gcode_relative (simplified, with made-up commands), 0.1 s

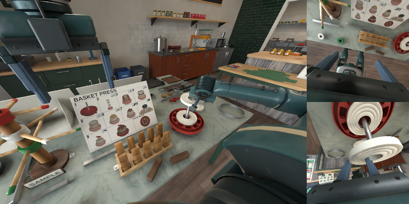R 385 -518 217, 36 -61 -70, 86 51 -1, 42. L 352 -12 430, 0 0 -100, 0 -100 0, 110. Base. Camera 106 -45 530, 71 -42 -57, -51 -86 0

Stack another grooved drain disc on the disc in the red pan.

T1 G91 G1 X-0.1 Y0.3 Z-19.0 A0.0 B0.0 C0.0 S32.3
